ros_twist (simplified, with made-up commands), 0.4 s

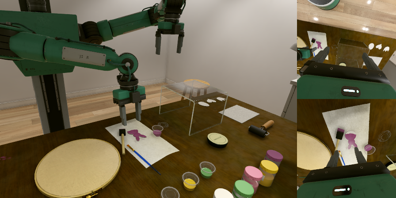R 664 200 77, 15 1 -99, -8 100 0, 52. L 536 456 297, 0 0 -100, 0 100 0, 110. Camera 1186 -84 422, -76 52 -40, 54 84 5

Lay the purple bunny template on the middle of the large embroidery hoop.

right_twist: {linear: {x: -0.003, y: 0.049, z: -0.038}, angular: {x: 0.01, y: -0.04, z: 0.01}}
right_gripper: {position: 0.052}
left_twist: {linear: {x: 0.000, y: 0.000, z: 0.000}, angular: {x: 0.00, y: 0.00, z: 0.00}}
left_gripper: {position: 0.110}
